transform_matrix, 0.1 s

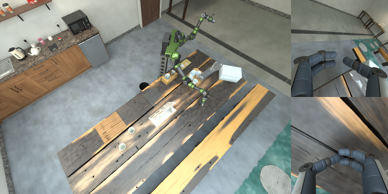R 629 -666 48, 0 0 -100, -20 98 0, 0, tips 0 -6 128, 12 7 131, -12 3 130. L 582 654 533, 84 20 -51, 42 -83 37, 14, tips 0 16 129, 12 -15 131, -12 -15 131. Base. Camera 120 -1633 1850, -18 42 -89, 96 28 -6
right matrix: -0.980 -0.198 0.001 0.629 -0.198 0.980 0.003 -0.666 -0.002 0.002 -1.000 0.048; gripper: 0.000; thumb: 0.000 -0.006 0.128; index: 0.012 0.007 0.131; middle: -0.012 0.003 0.130
left matrix: 0.351 0.420 0.837 0.582 0.522 -0.830 0.198 0.654 0.777 0.367 -0.511 0.533; gripper: 0.014; thumb: 0.000 0.016 0.129; index: 0.012 -0.015 0.131; middle: -0.012 -0.015 0.131
base: 0.000 0.000 0.000

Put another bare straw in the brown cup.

right matrix: -0.980 -0.198 -0.001 0.629 -0.198 0.980 0.004 -0.666 0.000 0.004 -1.000 0.061; thumb: 0.000 -0.004 0.127; index: 0.012 0.003 0.129; middle: -0.012 0.002 0.129
left matrix: 0.352 0.420 0.836 0.583 0.521 -0.830 0.198 0.654 0.778 0.366 -0.511 0.532; gripper: 0.015; thumb: 0.000 0.017 0.130; index: 0.012 -0.015 0.130
